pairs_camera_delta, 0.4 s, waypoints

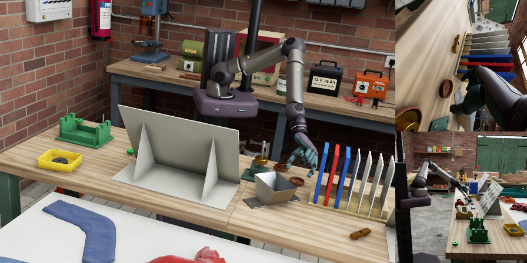R 375 143 1581, -48 85 -21, 77 30 -56, 47, tips 15 4 125, 15 89 125, 6 44 74, -10 40 66, -21 39 59. Base. Camera 733, 9 -93 -37

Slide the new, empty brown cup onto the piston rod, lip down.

position x=-3 y=+37 z=+13 rotation rx=+0.0 ry=-0.1 rz=+0.0 grip=-1 thumb thumb_x=+0 thumb_y=+0 thumb_z=+0 middle middle_x=+0 middle_y=+0 middle_z=+0 ring ring_x=+0 ring_y=+0 ring_z=+0 little little_x=+0 little_y=+0 little_z=+0 | base forward=+0 left=+0 turn_left=+0.0
